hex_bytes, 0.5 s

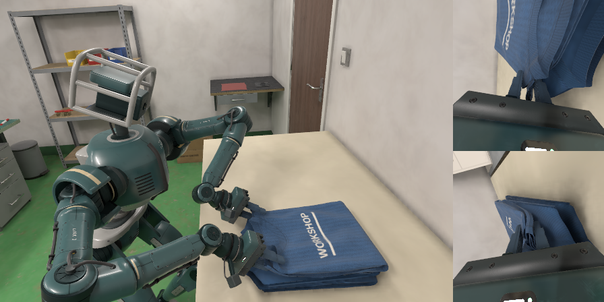R 101 604 532, 85 53 7, -52 85 -5, 22. L 78 604 735, 86 51 7, -51 86 -4, 23. Base. Camera 1467, -2 44 90, 100 6 0

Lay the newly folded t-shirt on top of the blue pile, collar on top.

7FE7FD7AE7EF8067F9B387FC7F47BA7F17F9807B21800800800
